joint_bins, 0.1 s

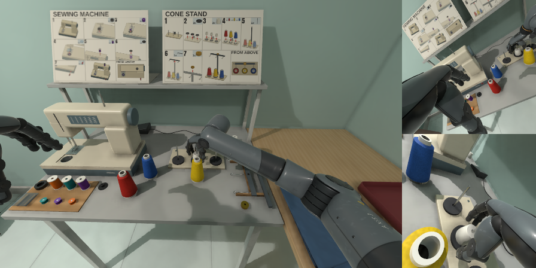R joints 59 34 -53 85 57 -62 16, 677 -13 45, -1 -1 -100, 77 64 -1, 62, tips 16 7 123, 27 86 125, 6 86 125, -13 40 66. L joints -9 83 58 127 -87 99 -145, 360 299 319, 6 -4 -100, -100 -7 -5, 96, tips 17 13 122, 29 -106 123, 6 -107 125, -18 -107 121. Torso joints 535. Base. Head -3 34. Camera 139 -5 529, 83 -4 -56, -5 -100 0

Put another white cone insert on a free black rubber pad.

130 129 129 129 129 126 128 165 128 128 128 128 128 128 128 128 128 128 128 128 128 128 128 128 128 128 128 255 128 128 128 128 128 128 128 128 128 128 128 128 128 128 128 128 128 128
